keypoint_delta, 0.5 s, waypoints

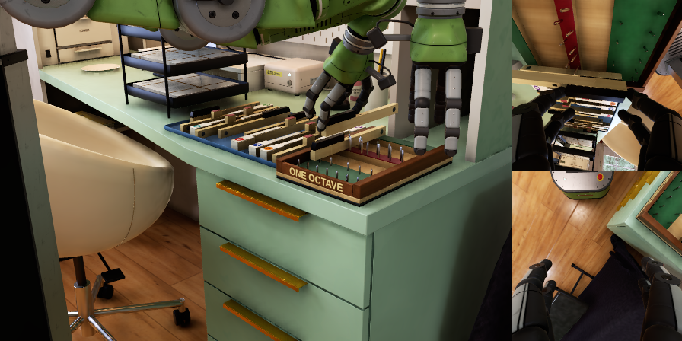R 232 231 765, 0 100 0, 19 0 98, 126, tips 18 -74 147, 18 74 147, -18 74 147, -18 -74 147. L 138 286 1081, -23 88 41, -73 12 -67, 85, tips 18 49 146, 18 -52 147, -18 -42 147, -18 42 147. Base. Camera 407, -1 35 94, 100 3 0

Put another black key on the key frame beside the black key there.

R499500500501500500501500500 L501510497513497512491501489t500491500i500513500m500504500r500496500 B500500500
